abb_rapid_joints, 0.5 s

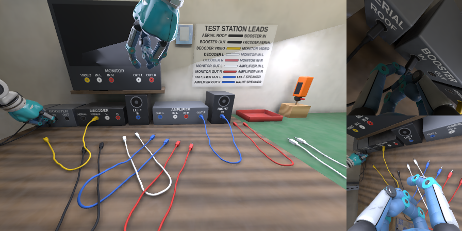R joints 103 34 -76 103 -108 60 56, 476 71 1084, 48 45 -75, -55 -52 -66, 0, tips 0 17 97, 15 0 123, 0 -16 71, -15 0 123. L joints 58 70 -72 63 -95 33 13, 634 548 861, 63 4 -78, 78 4 63, 0, tips 0 -17 97, 7 0 118, 0 16 71, -7 0 118. Torso joints 429. Base. Head 0 20. Camera 168 0 1063, 94 0 -34, 0 -100 0
T_ROB_R: MoveAbsJ [103.4,34.1,-76.4,102.9,-107.6,60.0,56.3], vmax, fine, tool0;
T_ROB_R: g_MoveTo 0.0;
T_ROB_R: Set_thumb [0.0,16.5,96.7];
T_ROB_R: Set_index [15.4,0.0,123.1];
T_ROB_R: Set_middle [0.0,-15.9,71.5];
T_ROB_R: Set_ring [-15.1,0.0,123.1];
T_ROB_L: MoveAbsJ [58.1,69.8,-71.9,63.2,-94.9,32.6,13.1], vmax, fine, tool0;
T_ROB_L: g_MoveTo 0.0;
T_ROB_L: Set_thumb [0.0,-16.7,96.7];
T_ROB_L: Set_index [6.7,0.0,118.2];
T_ROB_L: Set_middle [0.0,15.9,71.2];
T_ROB_L: Set_ring [-6.9,0.0,118.4];
Set_torso [429.4];
Set_base [0.0,0.0,0.0];
Set_head [0.1,20.1];

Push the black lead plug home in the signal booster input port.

T_ROB_R: MoveAbsJ [103.4,34.1,-76.4,102.8,-107.6,60.0,56.3], vmax, fine, tool0;
T_ROB_R: Set_thumb [0.0,23.7,85.3];
T_ROB_R: Set_index [15.3,0.0,123.1];
T_ROB_R: Set_middle [0.0,-17.1,78.8];
T_ROB_R: Set_ring [-15.0,0.0,123.1];
T_ROB_L: MoveAbsJ [57.7,70.3,-71.7,64.1,-95.5,31.4,13.7], vmax, fine, tool0;
T_ROB_L: Set_thumb [0.0,-23.2,85.0];
T_ROB_L: Set_index [-9.6,0.0,107.9];
T_ROB_L: Set_middle [0.0,17.3,79.3];
T_ROB_L: Set_ring [9.7,0.0,107.8];
Set_base [0.2,0.0,0.0];
